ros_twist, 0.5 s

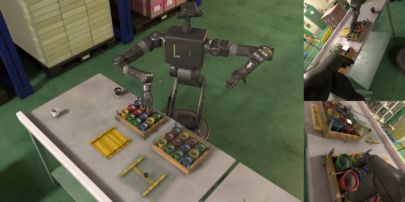R 524 -115 920, 0 0 -100, 95 32 0, 57, tips 15 10 125, 24 82 126, 6 83 125, -10 41 62, -21 38 57. L 353 400 1117, 0 0 -100, -50 87 0, 96, tips 15 12 123, 21 -106 124, 4 -106 125, -13 -107 122, -28 -104 102. Base. Camera 1854 385 2265, -70 -26 -66, -31 95 -4

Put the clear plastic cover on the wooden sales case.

right_twist: {linear: {x: 0.192, y: 0.026, z: 0.067}, angular: {x: -0.01, y: -0.01, z: -0.11}}
right_gripper: {position: 0.039}
right_thumb: {thumb_x: 0.000, thumb_y: 0.014, thumb_z: 0.000}
right_index: {index_x: 0.000, index_y: -0.014, index_z: 0.000}
right_middle: {middle_x: 0.000, middle_y: -0.015, middle_z: 0.000}
right_ring: {ring_x: 0.000, ring_y: -0.001, ring_z: 0.004}
right_little: {little_x: -0.001, little_y: 0.001, little_z: 0.002}
left_twist: {linear: {x: 0.001, y: 0.000, z: 0.000}, angular: {x: 0.00, y: 0.00, z: 0.00}}
left_gripper: {position: 0.096}
left_thumb: {thumb_x: 0.000, thumb_y: 0.000, thumb_z: 0.000}
left_index: {index_x: 0.000, index_y: 0.000, index_z: 0.000}
left_middle: {middle_x: 0.000, middle_y: 0.000, middle_z: 0.000}
left_ring: {ring_x: 0.000, ring_y: 0.000, ring_z: 0.000}
left_little: {little_x: 0.000, little_y: 0.000, little_z: 0.000}
cmd_vel: {linear: {x: 0.000, y: 0.000}, angular: {z: 0.000}}
